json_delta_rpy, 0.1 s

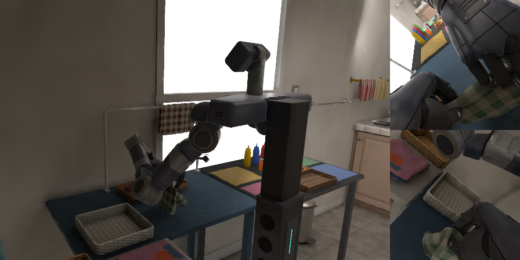R 342 118 133, 2 14 -99, 14 98 14, 0, tips 16 43 122, 20 59 125, 4 57 125, -13 53 122, -28 55 110. L 466 103 133, -1 -4 -100, 14 99 -4, 0, tips 16 -44 122, 21 -59 125, 4 -59 124, -12 -55 122, -27 -57 109. Base. Camera -634 997 706, 68 -70 -22, -71 -70 4

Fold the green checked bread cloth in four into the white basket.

{"right": {"position": {"x": -2.5, "y": 7.4, "z": -2.3}}, "left": {"position": {"x": -2.5, "y": 8.2, "z": -1.6}}}
